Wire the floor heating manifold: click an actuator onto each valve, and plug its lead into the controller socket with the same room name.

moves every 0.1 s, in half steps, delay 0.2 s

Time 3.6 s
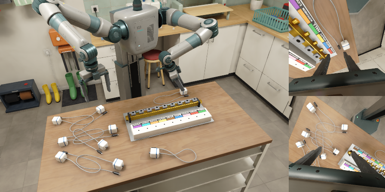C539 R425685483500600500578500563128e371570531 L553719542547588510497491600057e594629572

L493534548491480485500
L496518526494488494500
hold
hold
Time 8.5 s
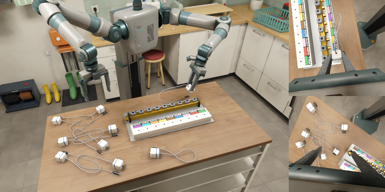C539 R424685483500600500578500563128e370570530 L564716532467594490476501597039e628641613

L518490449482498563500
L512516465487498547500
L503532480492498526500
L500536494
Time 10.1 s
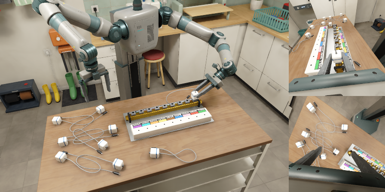C539 R425685483500600500578500563128e370570530 L569718518421557478473501596039e624669618

L495536508502500496500
L494542506504502494500
L491548507507502492500
L491548507
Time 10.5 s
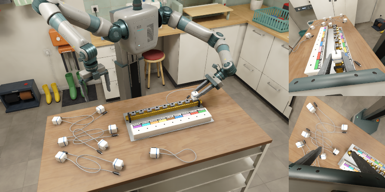C539 R424685483500600500578500563128e371570530 L569719518421556477473502596039e623670618

L491538507
L493526508502500496500
L498512506500500498500
L500502504e502494496
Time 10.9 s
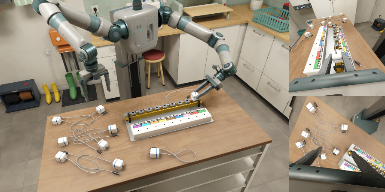C539 R424685483500600500578500563128e371571530 L569720518421557478474501596039e623670617

L500496504498500500500
L500494502
hold
hold
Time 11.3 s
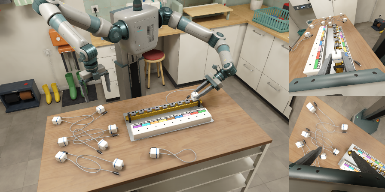C539 R425685483500600500578500563128e370571530 L569720518421557478474501596039e624670618

hold
L500494502498500500514
hold
hold
hold
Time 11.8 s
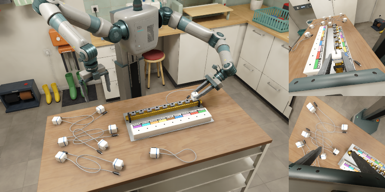C539 R425685483500600500578500563128e370571531 L569720517421557478474501596052e624669618

L502500504
L512492507
L527480512
L553460520
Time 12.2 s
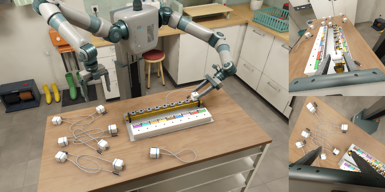C539 R425685483500600500578500563128e370571531 L569719518421557478474501596053e624669618

L570450527504498494500
L556464538522492477500
L523488544539486459500
L487516545550478445500
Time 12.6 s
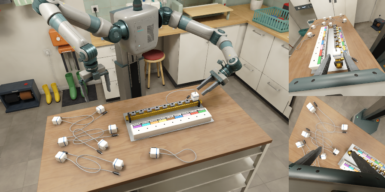C539 R425685483500600500578500563128e370571531 L579713521422559478473500596053e626665621

L463532542552474439471
L453542539548470437500e481406427
L451544539545468435500
L453544539541466433500
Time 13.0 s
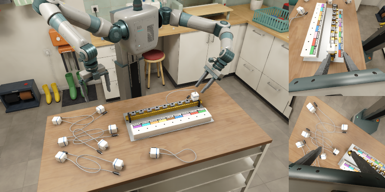C539 R424685483500600500578500563128e370571531 L576716528449586491457484589036e630649619

L453544539539466431500
L457540537533468434500
L462536533526470440500
L470526526517476453500
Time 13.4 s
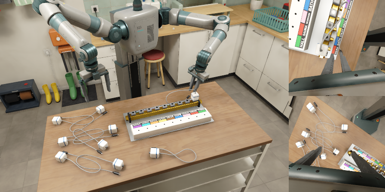C539 R425685483500600500578500563128e370571531 L567724535489599509433486573024e621635601

L481516519510484467500
L491508511505492482500
hold
hold
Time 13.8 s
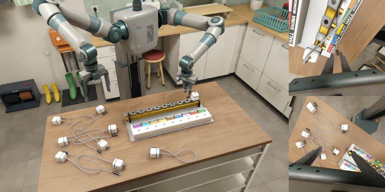C539 R424685483500600500578500563128e371571531 L562729539515597519422500563024e607630584

hold
L498498504
L498500504
L502512506
L505526508
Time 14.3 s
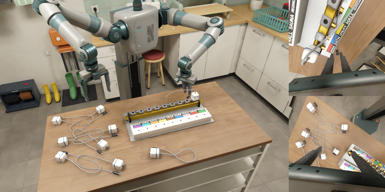C539 R425685483500600500578500563128e371571531 L562729539516597520422500562024e606630582

L507540513
L509548515
L507548515
L507540513
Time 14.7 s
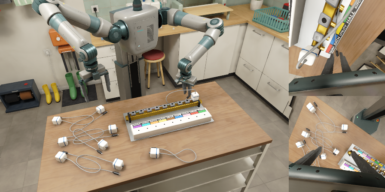C539 R424685483500600500578500563128e370571531 L563733540516597520422500562024e606633583

L503524508
hold
hold
L500500504500500502476
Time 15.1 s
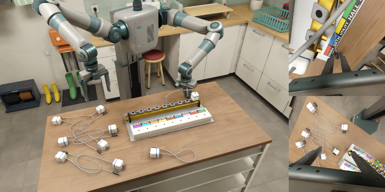C539 R425685483500600500578500563128e370571531 L564741542516597520422500562024e607638583

hold
hold
L500500502500500500500
hold
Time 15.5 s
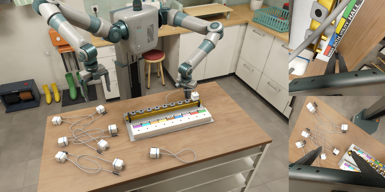C539 R424685483500600500578500563128e370571531 L564741542516597520422500562012e607638584

hold
L500484502
L500464502498500502500
Re501506490 L504428500493502508500e521452519
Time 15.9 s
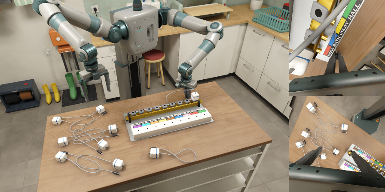C539 R425685483500600500578500563128e371571531 L564741542516597520422500562012e607638583

L506398496487504517500e541438545
L511370491478508529500e563432576
L515358485471512536500e575442601
L526356476472514534500e564448597
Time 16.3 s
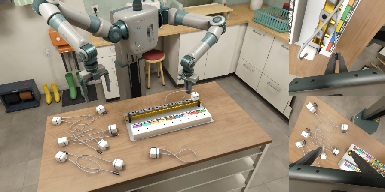C539 R424685483500600500578500563128e370571531 L564728541510598515423498564012e611631588

L533364460474516528500e543456575
L541396429481516521500
L543434397485518515500
L527472372485516517500
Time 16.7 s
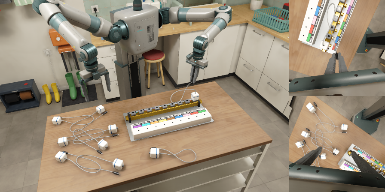C539 R425685483500600500578500563128e370571531 L569702535490599498430495571012e623620605

L506494358478516523500
L486506355470514534500
L476514360461514545500
L474522378454512557500
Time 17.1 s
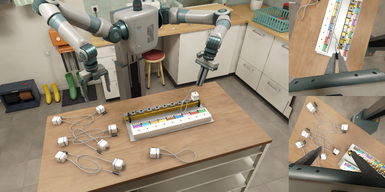C539 R424685482500600500578500563128e370571531 L573697511477597490439494579012e620623600

L479530396451508565500
L483542421449506569500
L488552441449504569500
L491564459449502567500
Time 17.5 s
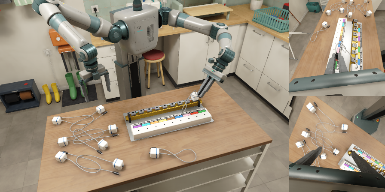C539 R425685483500600500578500563128e370571531 L569700489443576469447495585012e617644596

L494570474454500561500
L495574486465498548500
L494570494476498532500
L494558500
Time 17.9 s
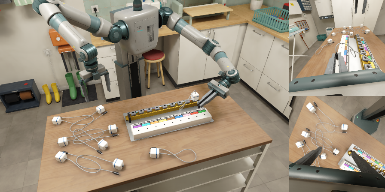C539 R425685483500600500578500563128e370571531 L568711481419537454450499587012e609674597

L496546504496500506500
L498526504
hold
hold
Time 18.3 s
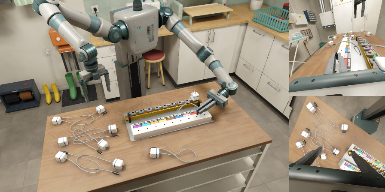C539 R424685483500600500578500563128e370571531 L567722480416524451450501586012e599685594

hold
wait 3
L498496506
hold
hold
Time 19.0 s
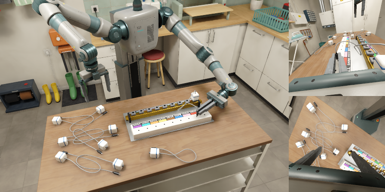C539 R425685483500600500578500563128e370571531 L567723480416524451450501586012e598685593

hold
L500500504
hold
L498504504500500502500
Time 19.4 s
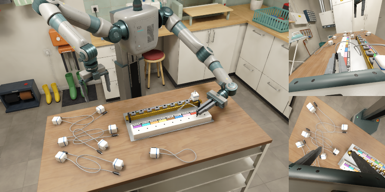C539 R425685483500600500578500563128e370571531 L567722481416524451450501586012e599685593

L498508506
L498512506500500500500
L500516506
L502520506502500496500
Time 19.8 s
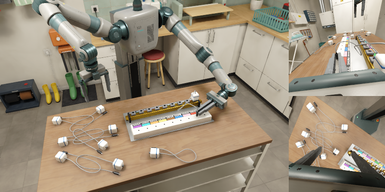C539 R425685483500600500578500563128e370571531 L567724481416524451450500587012e598685593

L501524508504500494500
L501528508507500492500
L501530510507500492500
L501528510507500492500
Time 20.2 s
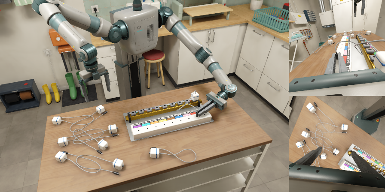C539 R424685483500600500578500563128e370571531 L567726481416524451450501586012e596686592

hold
L499518508504500496500
L500508506502500498500
L500502506502500500500
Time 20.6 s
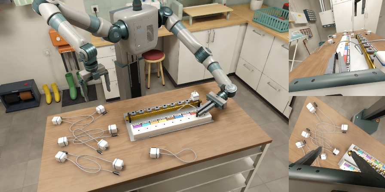C539 R424685483500600500578500563128e370571530 L567726481416525451450501586012e596686591

L500496504500502500500
L500494504
L500494504500500500500
hold
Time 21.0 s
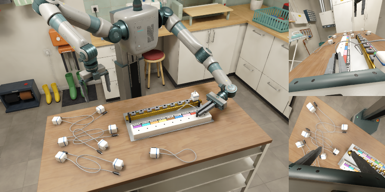C539 R425685483500600500578500563128e370571530 L567726481416524451450500587012e596686592

hold
hold
L500494504500500500515
hold
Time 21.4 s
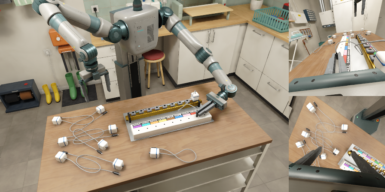C539 R425685483500600500578500563128e370571531 L567726481416524451450500586012e597686592

hold
hold
R500500504500502500460 L499498508
R498506506502508498460 L511494513
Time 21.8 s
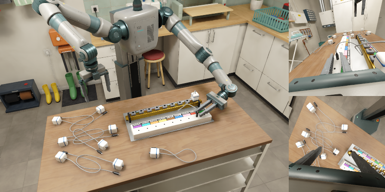C539 R424685483500600500578500563128e370571531 L567725480416524451450500586027e597685592

R493514512504518496460 L525486522
R489528519511536493469 L542462537
R482540527515552491500 L545436551
R478550535521562489500e485528487 L526410560
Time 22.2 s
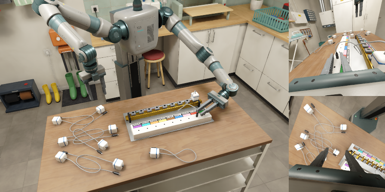C539 R424687484502600502582498557058e370571531 L570724482416524451450500586027e598685593

R475554536523564488500e481532489 L498394560e571478579
R473558536527564488500e477540486 L471402572e566482587
R471560536531564486500e471550486 L456424591e557492598
R471564538535564486500 L444452610e549506610
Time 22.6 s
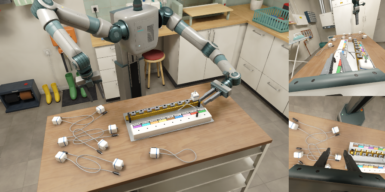C539 R420696489512598513597486522057e367575530 L573708492417525451449500586027e611683607

R469568544541566487500 L439472626e540512617
R467574548545566489500 L433488636e532514620
R465580550551564489500 L430500642498502502500e524514620
R465584550555560492500 L430506640e518510616
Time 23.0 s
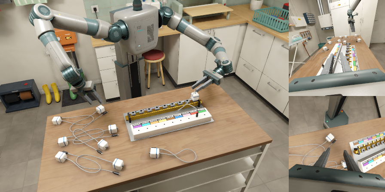C539 R414708496529592527594477476057e361585529 L563700512417525451449500586027e622682628

R465584548557554494500 L435508632
R469574544550544497500 L444506612
R476554534538530499500 L460506583
R484534523524518500500 L476504554
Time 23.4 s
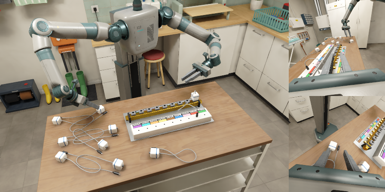C539 R408724504547577543577488437057e356600524 L551700536417525450449501586027e626683651

R493516514512508501500 L488502529
hold
L500500504
hold
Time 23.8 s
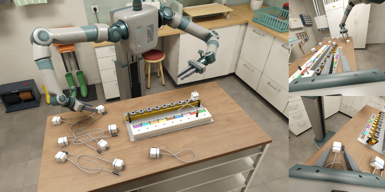C539 R405730508552570548569498428057e356610520 L547701545416524451449501586027e627683660

hold
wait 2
R500496504 L500500502
L502502502
hold
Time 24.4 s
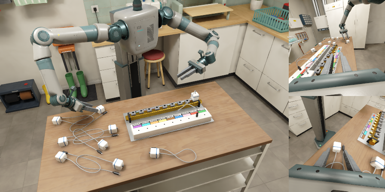C539 R405730508552571548569498428057e356610520 L547701545416524451450500587027e627684660

R500498504
hold
hold
R507506511
R515518517502500502500
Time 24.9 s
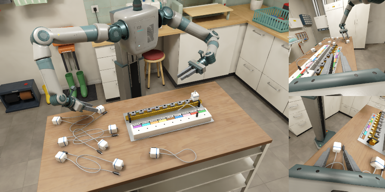C539 R405730508552571548569498428057e356610520 L547701545416524451450500587027e627684660

R524530526
R530536528502500502500
R528534528
R522528524
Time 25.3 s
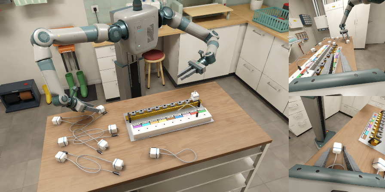C539 R407733510551571549569499428057e356612519 L547701545416524451450500587027e627684660

R513518517
hold
R502500504
hold
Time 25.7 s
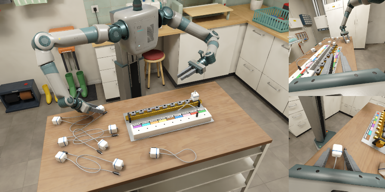C539 R412738514551570549569500428057e356616518 L547701545416524451450500587027e627684660

R500498502500500502460
R500498502500500500460
R500498502500500500460
R500498504500500500490
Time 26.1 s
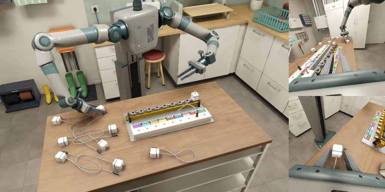C539 R412739514551571549569500428041e356616518 L547701545416524451450500587027e627684660

R500498504500500500490
R500498502500500500490
hold
R502498502
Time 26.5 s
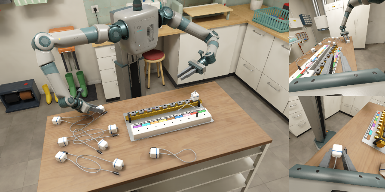C539 R412739514551571549569500428039e356616518 L547701545416524451450500587027e627684660

hold
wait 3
R500482504
R504464502498498500500
R520436503492492493500
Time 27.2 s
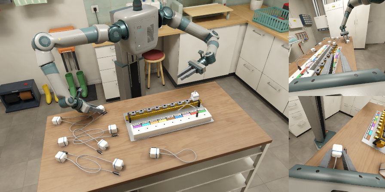C539 R412739514551571549569500428039e356616518 L547701545416524451450500587027e627684660

R544418505485484487500
R578410507474472476500
R608416507464462469500
R626422511458456463500
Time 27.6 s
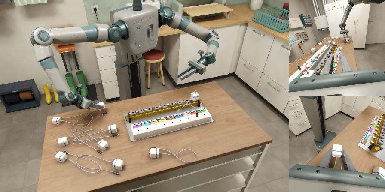C539 R415729514551571548573495431039e356609520 L547701545416524451450500587027e627684660

R631428513455454461500
R633434517454454463500
R637438523452454463500
R638444528452454465500
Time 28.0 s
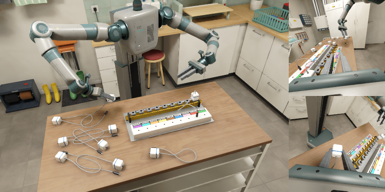C539 R436715516553572544583465457039e355604524 L547701545416524451450500587027e627684660

R640448532452452465500
R640454536452452467500
R640458540452454467500
R632462539454458469500
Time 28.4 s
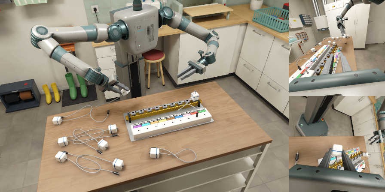C539 R461705520556573539580440497039e355611520 L547701545416524451450500587027e627684660

R622464536456460471500
R614466532458462475500
R614468528458462475500
R618472526457462477500
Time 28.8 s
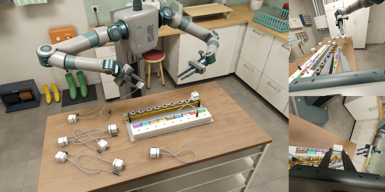C539 R485698526559573534563431537039e361637510 L547701545416524451450500587027e627684660

R629478525454458475500
R639488520446452474500
R646504506442450472500
R645520490440448474500
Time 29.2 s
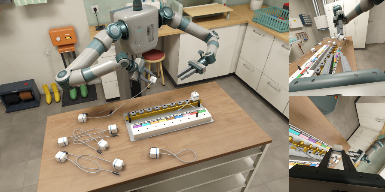C539 R506693530562572530539438568039e384668498 L547701545416524451450500587027e627684660

R636540471442450474500
R625554457442452476500
R616566450445456478500
R606570449449460482500
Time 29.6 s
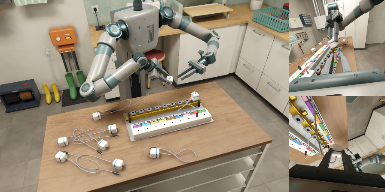C539 R533696529565572524504465593039e415683492 L547701545416524451450500587027e627684660

R581576455463472487500
R555576464476484492500
R532560470
R520538475
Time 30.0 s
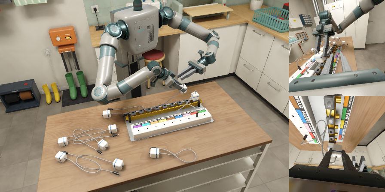C539 R552708520568571520477496597039e428689493 L547701545416524451450500587027e627684660

R511516485
R506506494
hold
hold
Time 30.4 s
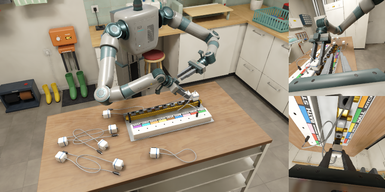C539 R557717515569571518474500597039e430692494 L547701545416524451450500587027e627684660

hold
R500502502
R500506502498500500500
R500510502
R500512504
